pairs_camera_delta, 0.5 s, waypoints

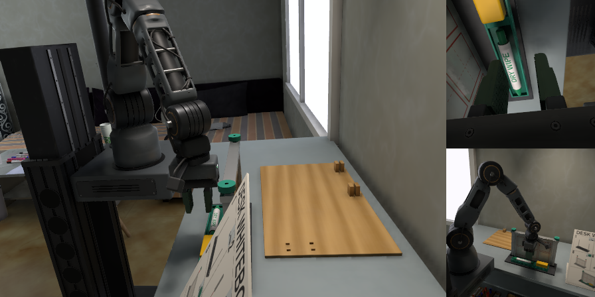R -52 121 718, 9 94 32, -99 6 10, 31. Base. Camera 446, -9 -94 -33

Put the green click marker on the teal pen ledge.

position x=-15 y=-62 z=-69 rotation rx=+0.2 ry=-0.1 rz=+0.4 grip=+39 | base forward=+0 left=+0 turn_left=+0.0
